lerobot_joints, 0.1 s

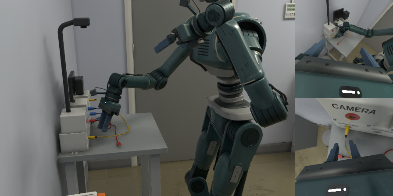R joints 41 1 -47 76 21 -82 24, 552 18 82, 37 16 -91, 37 -93 -1, 33. L joints 10 57 44 131 -63 93 -10, 315 280 447, 45 -74 -50, -84 -54 3, 110. Torso joints 485. Base. Camera 554 1237 576, -15 -94 -29, -99 17 -2
{"right_j1.pos": 41.1, "right_j2.pos": 1.3, "right_j3.pos": -46.9, "right_j4.pos": 76.3, "right_j5.pos": 21.0, "right_j6.pos": -82.2, "right_j7.pos": 24.2, "right_grip.pos": 30, "left_j1.pos": 9.5, "left_j2.pos": 56.9, "left_j3.pos": 43.8, "left_j4.pos": 131.2, "left_j5.pos": -62.6, "left_j6.pos": 93.1, "left_j7.pos": -9.8, "left_grip.pos": 100, "t1.pos": 485.2, "forward.pos": 0.0, "left.pos": 0.0, "turn_left.pos": 0.0}

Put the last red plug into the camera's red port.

{"right_j1.pos": 40.6, "right_j2.pos": 3.9, "right_j3.pos": -47.3, "right_j4.pos": 79.3, "right_j5.pos": 25.9, "right_j6.pos": -81.6, "right_j7.pos": 15.9, "right_grip.pos": 30, "left_j1.pos": 9.5, "left_j2.pos": 56.9, "left_j3.pos": 43.8, "left_j4.pos": 131.2, "left_j5.pos": -62.6, "left_j6.pos": 93.1, "left_j7.pos": -9.7, "left_grip.pos": 100, "t1.pos": 485.2, "forward.pos": -0.2, "left.pos": 0.0, "turn_left.pos": 0.0}
